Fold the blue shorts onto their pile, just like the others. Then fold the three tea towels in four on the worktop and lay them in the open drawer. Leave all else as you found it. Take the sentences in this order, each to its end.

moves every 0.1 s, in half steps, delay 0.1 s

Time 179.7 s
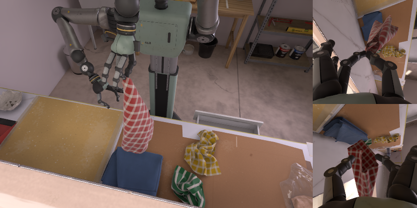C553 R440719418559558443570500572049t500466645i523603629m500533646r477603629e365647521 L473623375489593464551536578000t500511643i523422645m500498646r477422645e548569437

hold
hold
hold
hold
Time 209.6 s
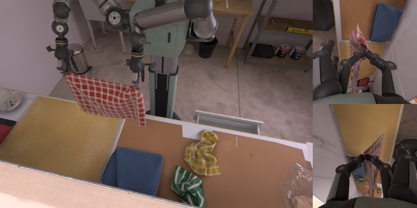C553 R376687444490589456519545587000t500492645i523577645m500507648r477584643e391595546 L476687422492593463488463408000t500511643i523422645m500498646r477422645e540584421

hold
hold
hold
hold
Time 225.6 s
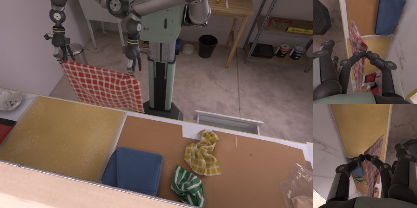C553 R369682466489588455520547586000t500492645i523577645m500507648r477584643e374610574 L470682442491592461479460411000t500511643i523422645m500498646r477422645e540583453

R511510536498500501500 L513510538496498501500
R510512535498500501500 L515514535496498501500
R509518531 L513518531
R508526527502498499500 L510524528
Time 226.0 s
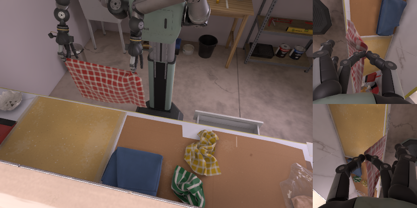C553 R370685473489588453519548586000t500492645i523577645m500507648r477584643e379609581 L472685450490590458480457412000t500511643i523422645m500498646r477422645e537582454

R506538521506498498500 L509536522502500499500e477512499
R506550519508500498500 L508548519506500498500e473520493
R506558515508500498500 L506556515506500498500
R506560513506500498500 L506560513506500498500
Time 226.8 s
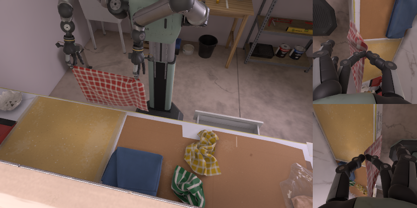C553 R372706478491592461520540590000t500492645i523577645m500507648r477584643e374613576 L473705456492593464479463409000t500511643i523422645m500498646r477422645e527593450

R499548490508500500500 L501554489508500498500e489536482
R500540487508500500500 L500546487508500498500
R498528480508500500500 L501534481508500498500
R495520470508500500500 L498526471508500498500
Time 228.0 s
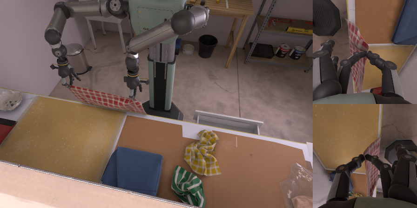C553 R366725454496598479521521595000t500492645i523577645m500507648r477584643e360651541 L468725432496598479479479405000t500511643i523422645m500499646r477422645e530609438

R492506452502500501500e505506438 L492508446504500499500e494520495
R490506453502500501500e507502438 L492508446504500499500e491520496
R487506450504500501500e509502433 L492508446504500499500
R489508449e511500432 L492508446
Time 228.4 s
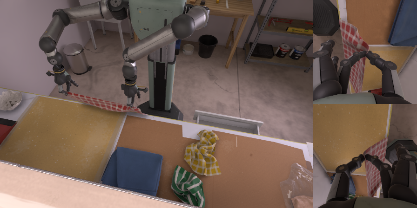C553 R364727442496598482521518596000t500492645i523577645m500507648r477584643e361654527 L465727420496598483479482404000t500511643i523422645m500499646r477422645e530613437

R492508450502500499500e512496436 L492508446502500499500
R490506453502500499500e515496437 L494506445504500499500e490536493
R490506453502500501500e519496436 L492506446e491546490
R492508450502500501500e523494435 L495510447502500499500e488548493
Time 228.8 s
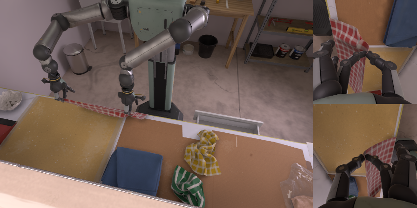C553 R361730429497599485521515597000t500492645i523577645m500507648r477584643e365652510 L462729407497599486479485403000t500511643i523422645m500499646r477422645e528620435

R492510450e523492437 L495512447e482548497
R490510453e524490441 L493512448e479548500
R490510457e527490442 L494512452e478546504
R491510461 L495510456e474548505
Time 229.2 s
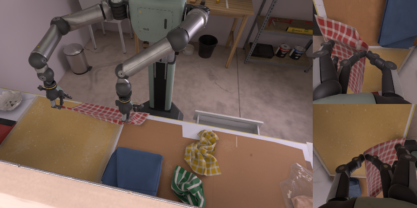C553 R359732419497599487521514597000t500492645i523577645m500507648r477584643e368651501 L460732397497599487478486403000t500511643i523422645m500499646r477422645e525627435

R493510462 L496510459500500500500e471546508
R495510468 L500510465e470540511
R496508472 L501510466e467540514
R495506476 L502508470e466542518
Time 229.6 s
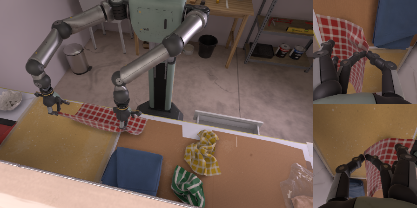C553 R357735410497599487521514597000t500492645i523577645m500507648r477584643e375651489 L458735388497599487478487403000t500511643i523422645m500499646r477422645e519637437

R497506482 L501508477
R498506486 L503506480
R499504488 L504504484
R500502492 L505500490
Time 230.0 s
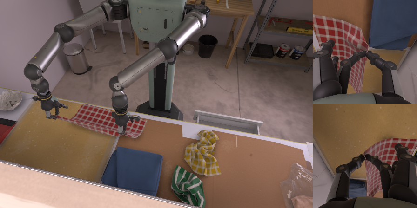C553 R355736405497599487521514597000t500492645i523577645m500507648r477584643e379651484 L457737383497599487478487403000t500511643i523422645m500499646r477422645e514642439

L507498494
hold
hold
hold
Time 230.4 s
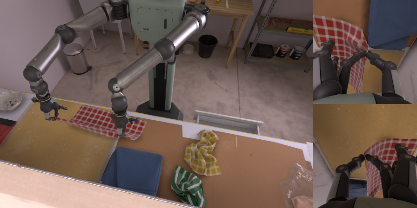C553 R355737403496599486521514597000t500492645i523577645m500507648r477584643e381651482 L456737381497599487478487403000t500511643i523422645m500499646r477422645e512644441

R504500505
L511498501
hold
hold
hold
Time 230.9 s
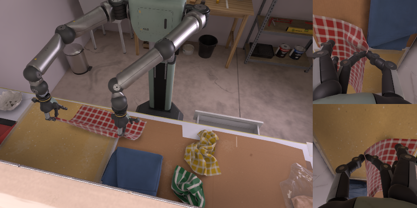C553 R355737403496599486521514597000t500492645i523577645m500507648r477584643e381651482 L456737381497599487478486403000t500511643i523422645m500499646r477422645e512644441

R506500513 L512500505500500500500
R507504517502502499500 L514502506502502499500
R511506522 L515504508504506499500
R514508527502502499500 L517506509504508499500
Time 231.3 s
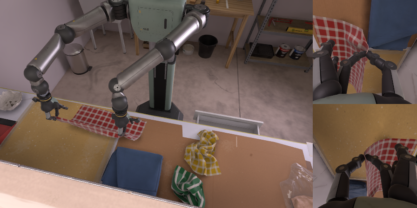C553 R356737405496599487522513597000t500492645i523577645m500507648r477584643e379651484 L457738382497599488476488404000t500511643i523422645m500499646r477422645e513644441

R514510533504502499500 L520510513505508496500
R518514539503504497500 L522512517505510496500
R519516542505504496500 L521516523506510498500
R517518545506504498500 L522518525506510498500
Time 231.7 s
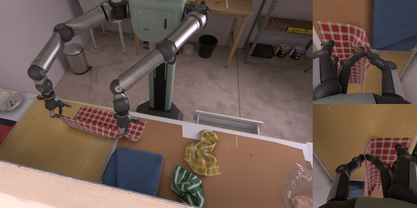C553 R359740411497599489524511596000t500492645i523577645m500507648r477584643e376653488 L459740385498600492470492405000t500511643i523422645m500499646r477422645e514644440

R517520545 L523520529506508498500
R517522545 L524522533504508499500
R515522545499502498500 L523522537503508497500
R515524545 L522524539503506497500
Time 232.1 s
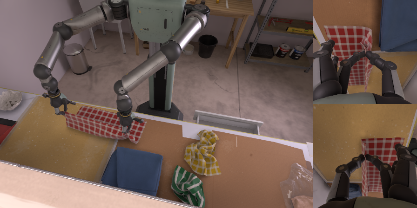C553 R362745420498600491526509596000t500492645i523577645m500507648r477584643e371655498 L463746392499600496463496407000t500511643i523422645m500499646r477422645e520644436

R513524544500502500500 L520524540504506499500
R513526544500502500500 L522526539504508499500
R515528544 L522528539504508499500
R514528542500502500500 L519528538502506499500
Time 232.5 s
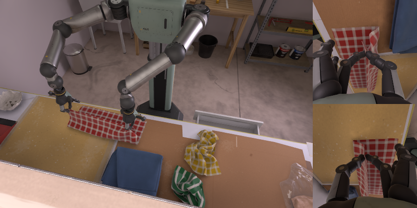C553 R364750428498600491527509596000t500492645i523577645m500507648r477584643e368657504 L465751400500600499458498409000t500511643i523422645m500499646r477422645e524644434

R512528542500504500500 L519528536502506499500
R512528540 L518528534502506499500
R514528540 L518530534502506499500
R513530538 L518530532499506498500
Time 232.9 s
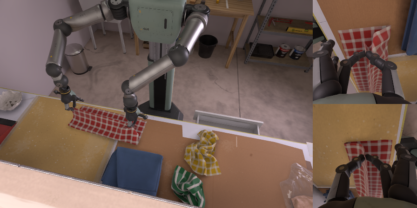C553 R367757435497600491528509596000t500492645i523577645m500507648r477584643e366659510 L468757408499600500454500411000t500511643i523422645m500499646r477422645e528646432

R513530538500502500500 L515532531499506498500
R511532538 L515532531500504500500
R511532538 L515534531500504500500
R513532536499502498500 L515534529500506500500
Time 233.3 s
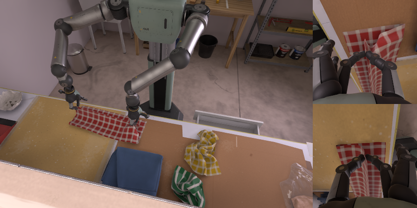C553 R369764442497600491529509595000t500492645i523577645m500507648r477584643e365661515 L470764415500600500451500413000t500511643i523422645m500499646r477422645e530650432

R510532533 L514532527500506500500
R509528531 L514530525500504500500
R510524526 L512526519499504498500
R508520521 L511520516
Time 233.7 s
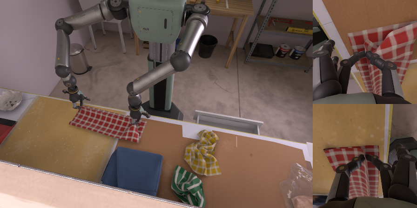C553 R371771448498600491530509595000t500492645i523577645m500507648r477584643e364663519 L471771420500600500448500415000t500511643i523422645m500499646r477422645e531654432

R507514517 L510514512500502500500
R506510513 L509512508
hold
R502500508
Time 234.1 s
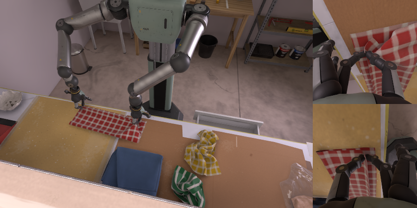C553 R372774450498600491530509595000t500492645i523577645m500507648r477584643e364664520 L472774423500600501447500415000t500511643i523422645m500499646r477422645e531656432

hold
hold
hold
L506500500500490500500
R501498504 L508500498500478500500
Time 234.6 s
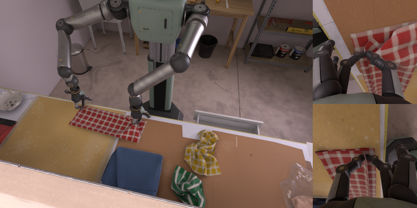C553 R372775451498600491530509595000t500492645i523577645m500507648r477584643e364664521 L472774423500600500447500415000t500511643i523422645m500499646r477422645e531657432

R499498504 L508500498500472500500
R497498505 L508500498498470499500
L508500498498470499500
R498498507 L508500498500474500500
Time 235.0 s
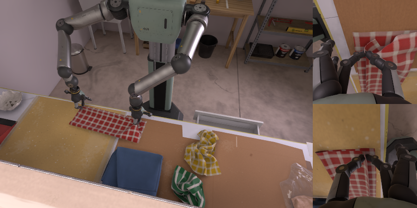C553 R371775451498600491530509595000t500492645i523577645m500507648r477584643e364664521 L472775423500600500463500407000t500511643i523422645m500499646r477422645e533658432

L508500498500484500500
hold
hold
hold
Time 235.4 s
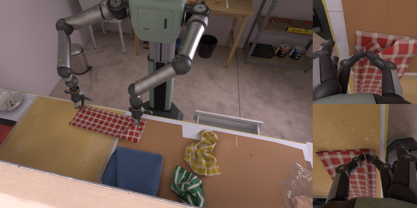C553 R371775451498600491529509595000t500492645i523577645m500507648r477584643e364664521 L472775423499600500475500403000t500511643i523422645m500498646r477422645e533660432

Rt500525485i500501500m500462474r500505497 Lm500531478
Rt500516491i500507497m500473483r500508495 Lt500488494i500493497m500521486r500493497
Rt500499497i500515492m500496494r500513491 Lt500502499i500483491m500498497r500484491
Rt500486499i500522485m500513498r500515488 Lt500512502i500481489m500482501
Rt500484500i500518487m500515499r500511491 Lt500513502i500485490m500480501r500487491
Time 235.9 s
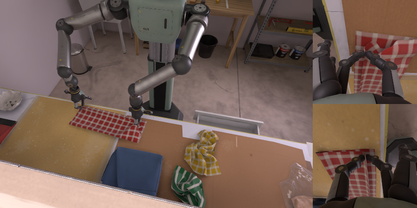C553 R371775451498600491530509595000t500491644i523588641m500508646r477593637e364664521 L473775423500600500475500403000t500512643i523411640m500495645r477412640e533660432

Rt500484501m500516501r500507494 L504498501t500512502i500491493m500481501r500488491
R505496503t500492501i500505496m500507501r500507494 Lt500506501i500494495m500492501
Rt500497500r500504496 Lt500502500m500498500r500494495
Rr500503497 Lm500501500
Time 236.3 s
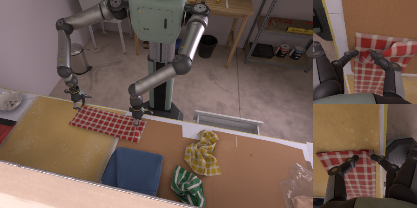C553 R371775451498600491530509595029t500476645i523603629m500523646r477601630e364664521 L473775422500600500475500403029t500524645i523399630m500477647r477399630e534660432

hold
R503496503 L503496503i500499499
R503494503
R503494503 L503496503
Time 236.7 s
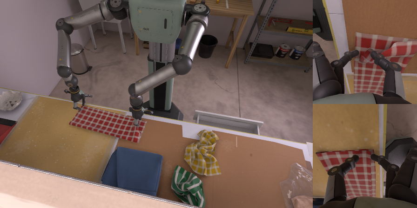C553 R371774452498600491530509595029t500476645i523603629m500522647r477602629e364663521 L473774422500600500475500403028t500524645i523398630m500478647r477398629e534659432

L503496503
R503496503 L503496503
L503496503
R503496503
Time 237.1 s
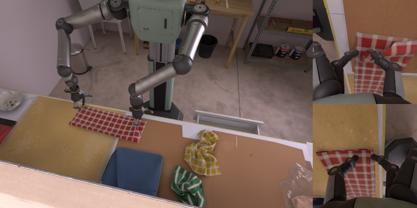C553 R371774452498600491530509595029t500476645i523603629m500522647r477602629e364663522 L473774423500600500475500403028t500524645i523399630m500478647r477398629e534659432

hold
hold
hold
R503486503 L502492506
R504474507 L502484508
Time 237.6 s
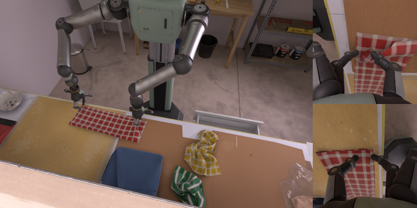C553 R371774452498600491530509595029t500476645i523603629m500522647r477602629e364663522 L473774423500600500475500403028t500524645i523399630m500478647r477398629e534659432

R503460510 L504476507
R503452512502502499500 L505470509
R505450509502506499500 L505462509e500472494
R506452505500512500500 L507458508
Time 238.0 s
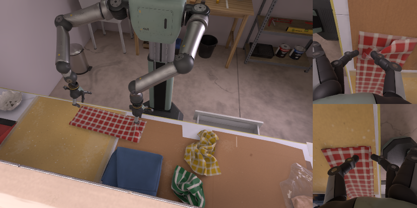C553 R371766454498600491530509595029t500476645i523603629m500522647r477602629e363660525 L473769424500600500475500403028t500524645i523399630m500478647r477398629e536656431

R507458502499520498500 L508456506498502501500
R508460498499524498500 L509456504
R512462497499526498500 L511458501496504501500
R515462495499526498500 L514458498496504499500
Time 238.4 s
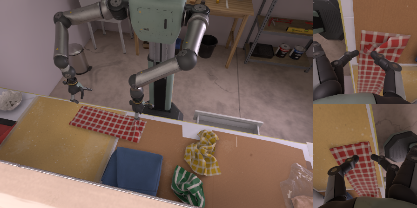C553 R372757454498600491543509590029t500476645i523603629m500522647r477602629e362657527 L475760425500600499474499403028t500524645i523399630m500478647r477398629e539649429

R519464494499526498500 L518458499496504499500
R522466491499526498500e501490483 L520458498494504502500
R526470488499526498500 L524460497494504502500
R527470486499526498500 L527460494494504502500
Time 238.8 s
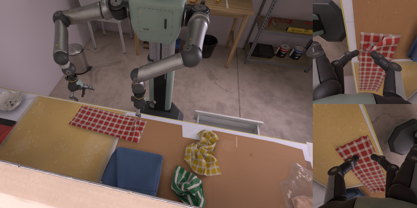C553 R376749452498600491562508578029t500476645i523603629m500522647r477602629e361654526 L478750424499600494471494405028t500524645i523399630m500478647r477398629e545641427

R529474485499526498500 L531462493496504501500
R532476482499528498500 L533462492496504499500
R537478477499528498500 L537464491494504500500
R538478474499526498500e507492460 L539464491494504502500
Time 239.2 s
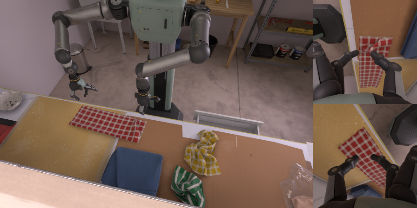C553 R382744449498600491575507565029t500476645i523603629m500522647r477602629e362655522 L484743422498600491468491406028t500524645i523399630m500478647r477398629e550636426

R540482474499526498500e509486454 L542464488496504501500
R541484469499526498500e511490453 L546466486496504499500
R542488467499526498500e514488448 L545470485496504499500
R542490465499524498500e516486447 L544472485494504502500
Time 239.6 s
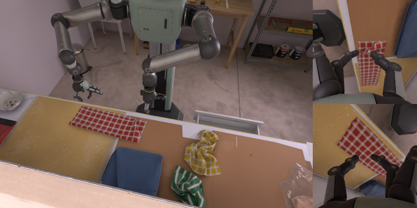C553 R390740442498600491587506549029t500476645i523603629m500522647r477602629e364653514 L493735419498599487465487407028t500524645i523399630m500478647r477398629e560630426

R539492468499520498500e517490451 L540476486496504501500
R532494474499516498500e518488453 L534480488496502501500
R525496478499514498500e514484463 L527484492498502501500
R518498484499510498500 L520490496
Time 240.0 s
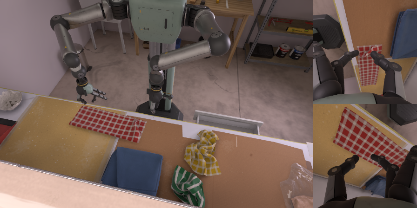C553 R398739435498600492594505534029t500476645i523603629m500522647r477602629e367649504 L501730416496599484463484409028t500524645i523399630m500478647r477398629e570626427

R508498493500504500500 L512494497
R504498501
L501498502
L501498502498500501500
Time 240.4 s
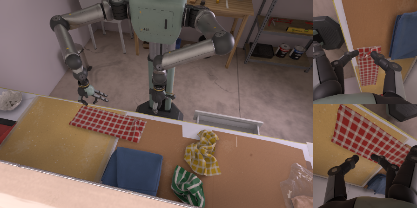C553 R400739432498600492595504530029t500476645i523603629m500522647r477602629e368648501 L504729415496599484462484409028t500524645i523399630m500478647r477398629e573625428

hold
hold
hold
Rt500493503i500496503m500507502r500496503
Rt500476506i500487510m500523505r500487510
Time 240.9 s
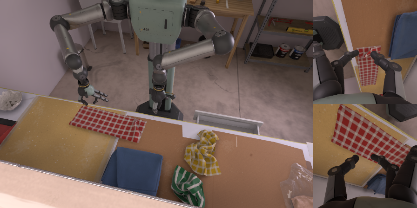C553 R400739433498600492595504530029t500476645i523603629m500522647r477602629e368648501 L503729415496598483462483409028t500524645i523399630m500478647r477398629e573625428

Rt500462503i500482512m500541502r500478514
Rt500459499i500478513m500542498r500476514
Rt500470496i500482509m500527496
Rt500482496m500515496
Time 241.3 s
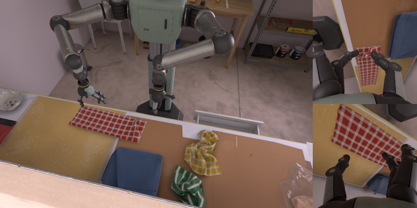C553 R400739433498600492595504530107t500439649i523582643m500564650r477580644e368648501 L503729415496598483462483409028t500524645i523399630m500478647r477398629e573625428

Rt500488496
Rm500504499
R502498501t500498498i500497500m500499499r500497500
R506498498500502500500t500504499i500494500m500495500r500494500
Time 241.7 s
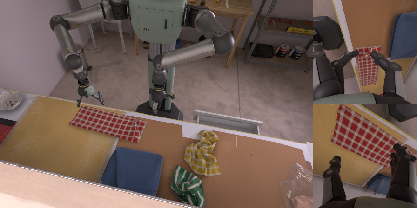C553 R400739433498600492595504530126t500426645i523574646m500574647r477574646e368648501 L503729415496598483462483409028t500524645i523399630m500478647r477398629e573625428

R510498497500506500500t500508500i500492500m500491500r500492500e508492483
R513498496500508500500t500510500i500491500m500490500r500491500e509488481
R517500493502510499500t500510500i500490500m500490500r500490500e512490476
R522504491502512499500t500508500i500489500m500490500r500489500e514494475
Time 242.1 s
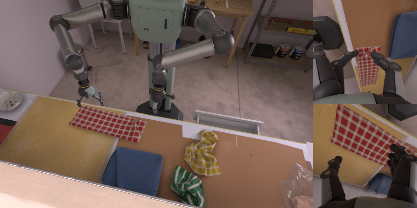C553 R402739431498600492597504526110t500435645i523564647m500562647r477564647e370646498 L503729415496598483462483409028t500524645i523399630m500478647r477398629e572625428

R524506491502514499500t500506500i500489500m500489500r500489500e516496470
R524508491502516499500t500506500i500489500m500489500r500489500e519494465
R524512491502518499500t500506500i500489500m500489500r500489500e518500470
R524514489501518498500t500507499i500489500m500489500r500489500
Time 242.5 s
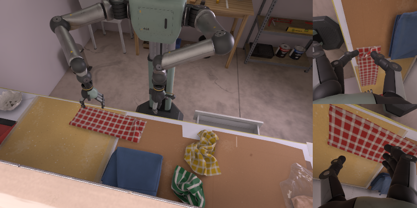C553 R406741429498600494599503516092t500441646i523552647m500551647r477552647e372646493 L503729415496598483462483409028t500524645i523399630m500478647r477398629e572625428

R524518489501518498500t500508499i500488500m500489500r500488500
R522520491502516499500t500509499i500488500m500488500r500488500
R522520489502516499500t500510500i500488500m500488500r500488500
R520522490502518499500t500510500i500495500m500495500r500495500
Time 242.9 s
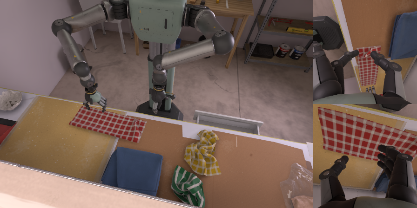C553 R411746426498600496600502502068t500451645i523537647m500536647r477537647e377648487 L503729415496598483462483409028t500524645i523399630m500478647r477398629e572625428

R521524492502518499500t500510500i500495500m500495500r500495500
R519524492502516499500t500510500
R519526492502516499500t500511500
R516526491501518498500t500505499i500496499m500496499r500496499
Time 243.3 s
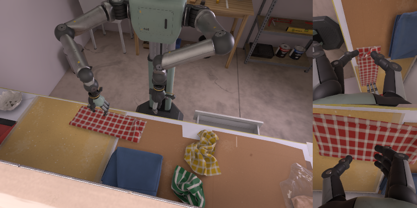C553 R415751424499600498599501490053t500460645i523531647m500531647r477531647e379651483 L503729415496598483462483409028t500524645i523399630m500478647r477398629e572625428

R517528493501516498500t500501500i500499500m500500499r500499500
R517532493502512499500t500502500
R517536493500508500500t500505500i500499500m500499500r500498500
R513538494500506500500t500512498i500495499m500495499r500494499
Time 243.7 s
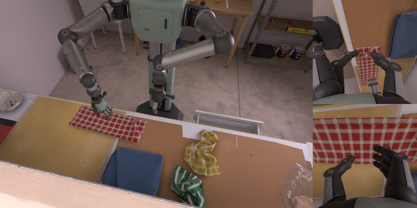C553 R418757422500600500598500478046t500465645i523529647m500529646r477530647e383656480 L503729415496598483462483409028t500524645i523399630m500478647r477398629e572625428

R512540497500506500500t500502500i500501500m500501500r500501500
R510538497498504501500
R510534499498504501500m500503501
R506524498
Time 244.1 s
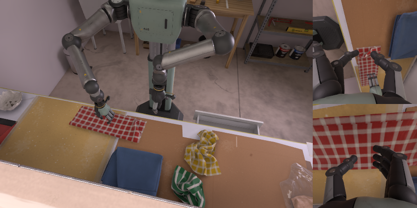C553 R421767420500600500596500474041t500470645i523529646m500529646r477529647e388662477 L503729415496598483462483409028t500524645i523399630m500478647r477398629e572625428

R504516501500502500500
R502508501
hold
hold
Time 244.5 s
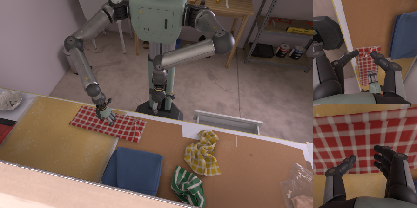C553 R421771420500600500596500472043t500469645i523530647m500530647r477530647e389664477 L503729415496598483462483409028t500524645i523399630m500478647r477398629e572625428

hold
hold
hold
R501496502
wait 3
R501506502
